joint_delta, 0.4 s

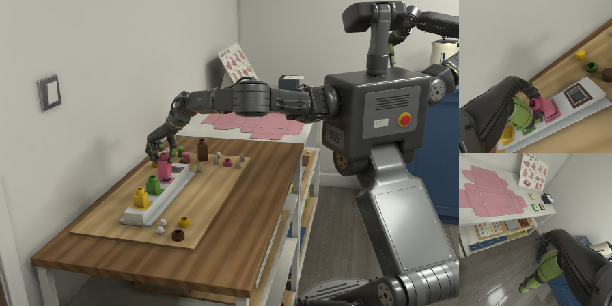R joints -1 114 33 122 -77 74 -136, 383 -306 314, 0 0 -100, 100 0 0, 96, tips 15 -12 123, 21 106 124, 4 106 125, -13 107 122, -28 104 102. L joints 62 129 -77 113 73 -49 53, 220 652 127, 1 0 -100, -58 -81 0, 29, tips 15 -24 124, 24 -68 125, 6 -68 126, -10 -42 56, -22 -42 51. Torso joints 343. Base. Camera -1220 925 707, 88 -31 -36, -34 -94 -3

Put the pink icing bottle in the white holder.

L500497496499494503505485t502483495i499508498m500508497r500500500l500500500 B500500500
